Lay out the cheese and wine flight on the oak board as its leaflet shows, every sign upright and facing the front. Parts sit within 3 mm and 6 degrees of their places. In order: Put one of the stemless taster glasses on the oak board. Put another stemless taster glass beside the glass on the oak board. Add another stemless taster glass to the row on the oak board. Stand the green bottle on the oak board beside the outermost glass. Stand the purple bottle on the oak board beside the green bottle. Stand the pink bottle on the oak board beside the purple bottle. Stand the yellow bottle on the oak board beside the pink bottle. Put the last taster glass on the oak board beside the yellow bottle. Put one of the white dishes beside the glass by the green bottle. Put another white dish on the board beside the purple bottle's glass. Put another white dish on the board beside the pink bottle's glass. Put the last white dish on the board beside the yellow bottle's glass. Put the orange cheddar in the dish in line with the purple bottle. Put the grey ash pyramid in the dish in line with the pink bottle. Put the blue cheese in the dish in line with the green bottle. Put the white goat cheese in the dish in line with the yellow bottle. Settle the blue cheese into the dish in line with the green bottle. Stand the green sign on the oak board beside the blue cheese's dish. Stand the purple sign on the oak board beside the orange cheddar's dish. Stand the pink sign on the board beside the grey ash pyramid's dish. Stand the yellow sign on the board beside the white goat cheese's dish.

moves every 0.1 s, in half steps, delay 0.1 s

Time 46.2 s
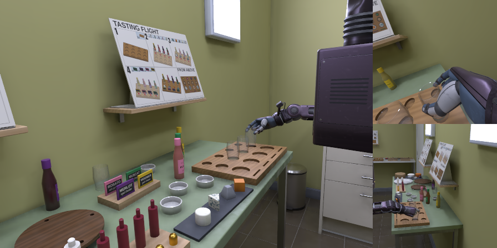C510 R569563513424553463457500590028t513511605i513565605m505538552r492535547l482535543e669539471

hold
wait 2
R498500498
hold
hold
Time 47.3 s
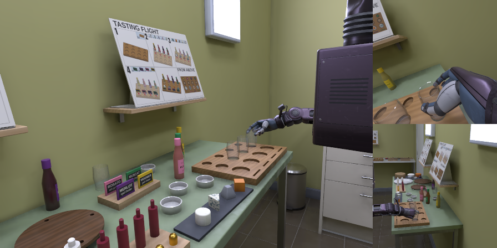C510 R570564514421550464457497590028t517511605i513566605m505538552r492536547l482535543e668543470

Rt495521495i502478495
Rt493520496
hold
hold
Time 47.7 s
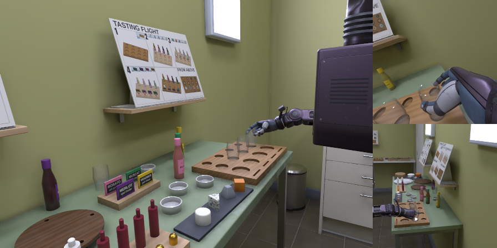C510 R570565514421550464457497590027t518513604i513567605m505538552r492536547l482535543e668543469

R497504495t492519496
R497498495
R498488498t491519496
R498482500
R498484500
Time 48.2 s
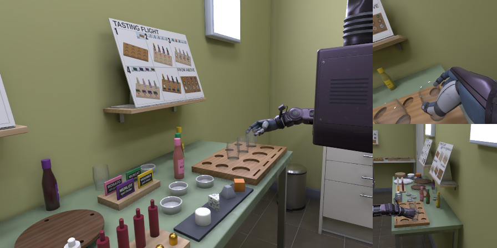C510 R570564514422550464456497590028t511512604i513566605m505538552r492536547l482535543e669541470

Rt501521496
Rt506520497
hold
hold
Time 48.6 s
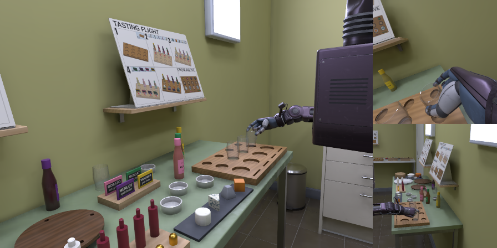C510 R570562514422550464456497590028t508512604i514566605m505538552r492536547l482535543e669541470

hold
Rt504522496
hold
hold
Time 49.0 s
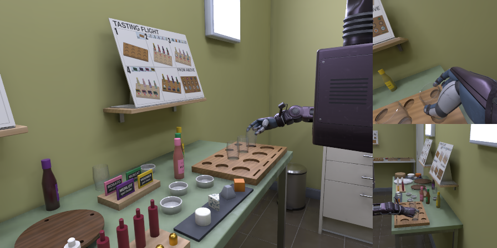C510 R570562514422550464456497590028t510511604i513566605m505538552r492536547l482535543e669541470

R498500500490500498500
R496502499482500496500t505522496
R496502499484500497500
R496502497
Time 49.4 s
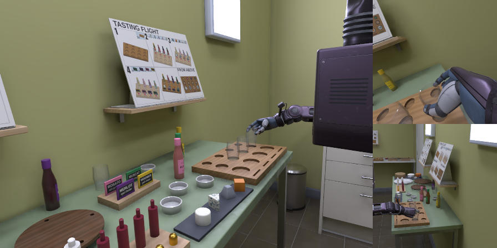C510 R569563514422549460456504590028t511511604i513566605m505538552r492536547l482535543e668540471

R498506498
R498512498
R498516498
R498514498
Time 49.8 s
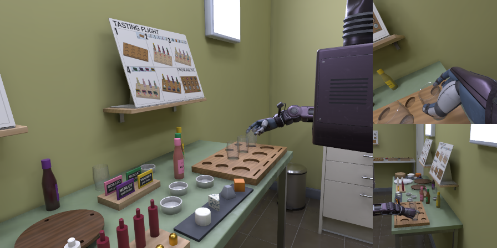C510 R569564514422548459457506590028t514511604i513566605m505538552r492536547l482535543e668541471

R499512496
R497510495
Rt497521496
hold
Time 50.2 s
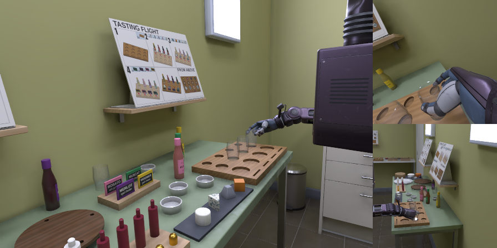C510 R570565514422548460457505590028t516511604i514566605m505538552r492536547l482535543e668542471

hold
R497502495
R497496495
R498488498
R500482500
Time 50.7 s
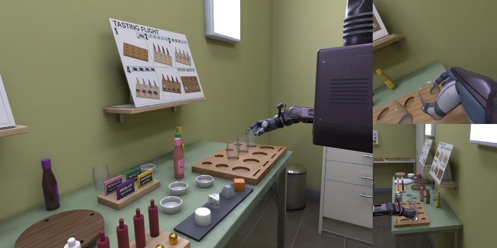C510 R570564514422548459456506590028t513511604i513566605m505538552r492536547l482535543e668541471

R500484502
R498490500
hold
R498498498
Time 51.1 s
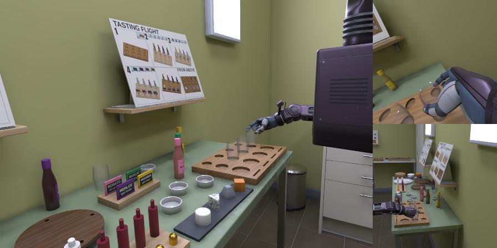C510 R570562514422548459456506590028t511511604i513566605m505538552r492536547l482535543e668540472

Rt503522496
hold
hold
R497504495508500502500
R497508493512500502500
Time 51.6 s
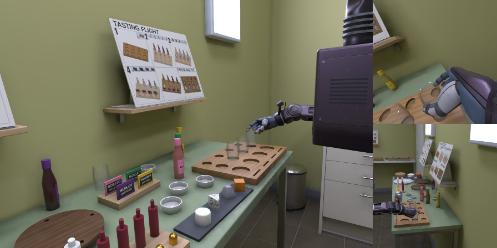C510 R570562514422549460456504590028t512511604i513566605m505538552r492536547l482535543e668540471

R497512493510500502500
R499514496
R498516498
R498514500
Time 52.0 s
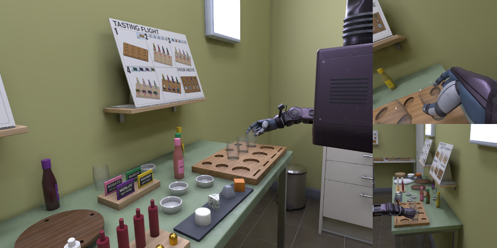C510 R570565513422550462456500590028t512511604i513566605m505538552r492536547l482535543e668542470

R498508500
hold
R498500498
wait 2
Rt501511499i500489499
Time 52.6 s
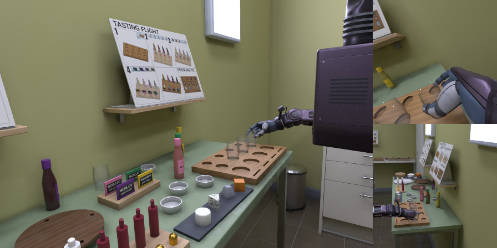C510 R569566514422550462456500590029t513510604i513567605m505538552r492536547l482535543e668543470

R498502498t499500500i500499500
Rt500498500i500502500
R500500500t500496500i500504500
R515488507t500490500i500510500m500499502r500500501l500500501
R532474515t500490500i500511500m500499506r500498505l501498504
R545464519t500494500i500507500m500498506r500499504l500499503
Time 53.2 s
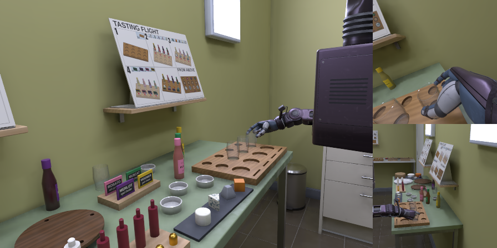C510 R573564515422550462456500590042t513502605i513576606m505537554r492536548l482535544e670542469

R543458519m500499506r500498504l501498504
R519458506503498496500m500500505r500499504l500499503
R486460489504496493500t500501500r500499504l500499503
R443462468504492491500m500501502r500500503
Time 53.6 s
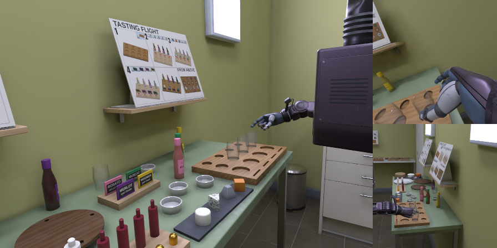C510 R577556517423552462455500590044t513500604i513578606m505536562r492534554l482533549e673535470

R416464452504490491500
R403468445506490491500l501500501
R398472442506492491500
R394472441506492491500
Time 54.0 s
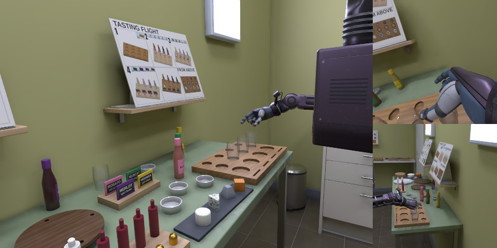C510 R560551507430558459450500586044t513501604i513578606m505537562r492534555l482533550e664534478

R392472441506492493500
R392472441506490493500
R392474439506490493500
R394476440506490491500
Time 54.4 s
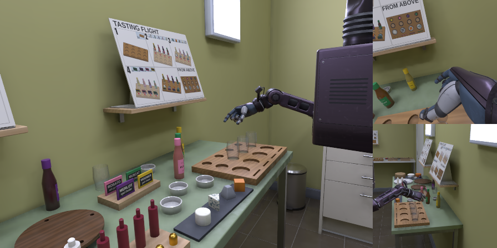C510 R539546496435563457445500583044t513501604i513578606m505537562r492534555l482533550e643544484

R394476438506492491500
R394478439506492493500
R394480438506492493500
R392484437507490493500
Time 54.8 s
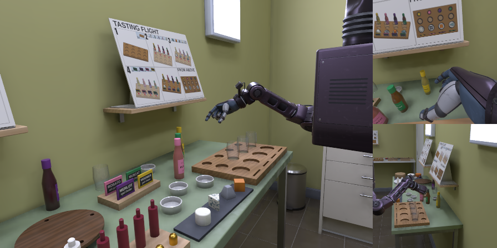C510 R516541483442569455439500579044t513501604i513578606m505537562r492534555l482533550e617546486

R396490438507492493500e389478494
R400500439507492493500e402470492
R410510441507494493500e411478484
R432520453505496495500e435494479
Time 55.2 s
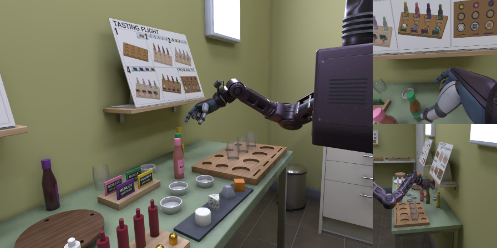C510 R499542473448573456435500576044t513501604i513578606m505537562r492534555l482533550e597542484

R458524467503500496500
R481518482
hold
hold
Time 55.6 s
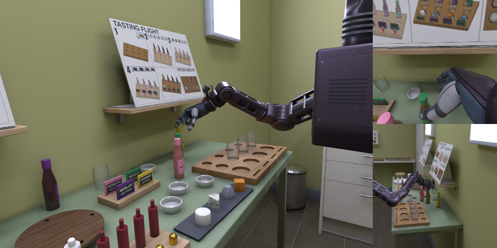C510 R493545469449574457435500576044t513501604i513578606m505537562r492534555l482533550e591543481

hold
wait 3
R493508493500498500500t500512500i499489500
R486518487
R481526482i500490500
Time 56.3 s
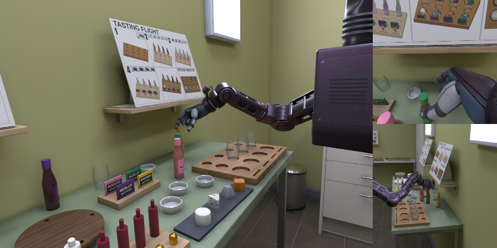C510 R492547468449574456435500576032t513509605i512570606m505537562r492534555l482533550e591543480

R481526482t500502500i500498500
R485522483t500509499i501491499m500500498r500500498l500500498
R488516487t501500500i500496500m499500500r499500500l499500500
R494510491t501509499i501488498m500500499r500500499l500500499
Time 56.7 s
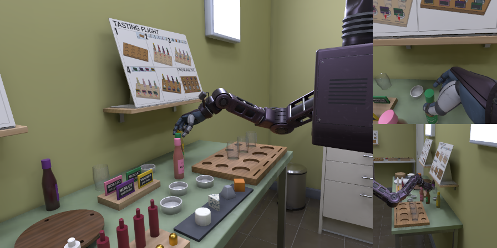C510 R489552465449574456435500576022t513515604i513562605m505536561r492534554l482533549e589546478

Rt500497500i500503500m500500501r500500501l500500501
hold
R500498498
hold
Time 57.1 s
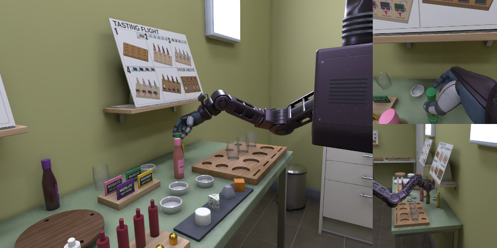C510 R489552465449574456435500576024t513514604i513564605m505537562r492534555l482533550e589546477

Rt500505500i500496500
hold
Ri500496500
Rt500504500i500496500
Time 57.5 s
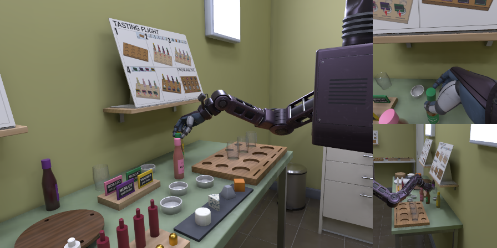C510 R489552465449574456435500576018t513518604i513561605m505537562r492534555l482533550e589546477

Rt500504500i500496500
Ri500496500
Rt500503500i500496500
Rt500504500i500496500
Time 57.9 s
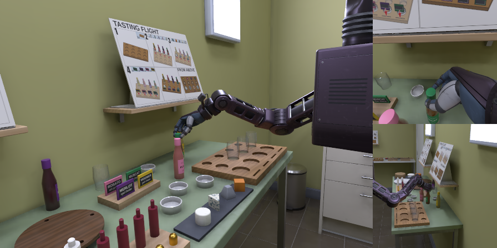C510 R489552465449574456435500576013t513522604i513557605m505537562r492534555l482533550e589546477

Ri500496500
Rt500501500i500495500
Rt500505499i500494499
Rt501516495i502484494m500500498r500500498l500500498
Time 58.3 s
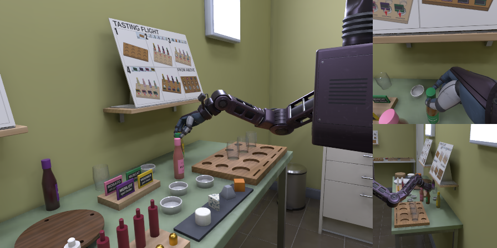C510 R489552465449574456435500576010t513523605i513554606m505537562r492534555l482533550e589546477

Rt502527489i504476488m500500497
Rt503529487i505474487r500500497l501500498
Rt504529487m500500497l501501498
Ri504474487r500500498
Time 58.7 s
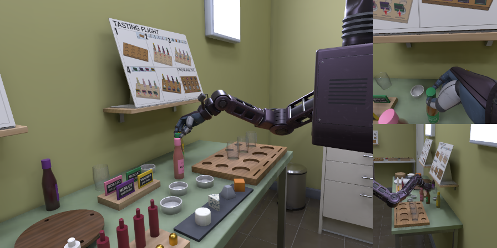C510 R489552465449574456435500576007t513525604i514553605m505537559r492534552l482533548e589546477

Rt503528488m500500497r500500498l500500498
Rr500500498l500500498
hold
Rt504528488m500500498r500500498l500500498
R501496496
